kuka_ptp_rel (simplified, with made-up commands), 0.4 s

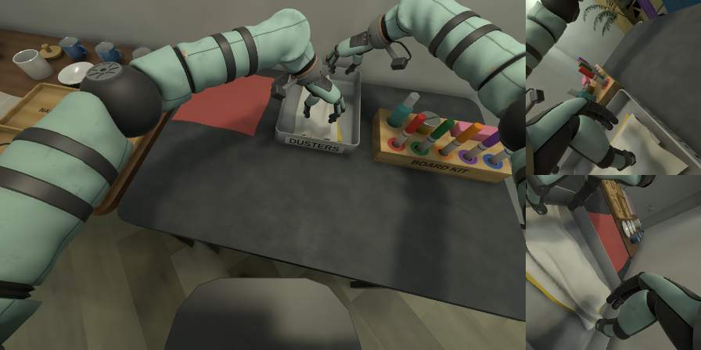R joints 85 49 -60 53 125 -68 -51, 716 -214 92, 31 -8 -95, 23 97 0, 26, tips 13 20 105, 18 58 105, 4 58 105. L joints 98 16 -73 54 130 -68 -37, 562 -142 76, 10 -4 -99, 22 97 -2, 45, tips 13 -10 105, 18 -67 105, 4 -68 105. Torso joints 172. Base. Head 0 49. Camera 182 -1 468, 48 0 -88, 0 -100 0

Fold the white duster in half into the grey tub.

R: PTP_REL {A1 0.02, A2 0.00, A3 -0.03, A4 0.05, A5 -0.04, A6 0.02, A7 0.06}
R: GRIP(25.6)
L: PTP_REL {A1 -0.02, A2 0.07, A3 0.00, A4 0.10, A5 -0.01, A6 0.02, A7 0.01}
L: GRIP(34.2)
L: SET_thumb({thumb_x 1.9, thumb_y -12.3, thumb_z 0.0})
